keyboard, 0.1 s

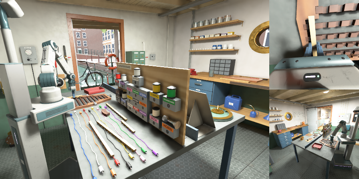R -686 449 1465, 0 100 -1, 52 -1 -85, 15. Base. Camera 1348, -1 25 97, 100 2 0

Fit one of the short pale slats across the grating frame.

> f3 x15
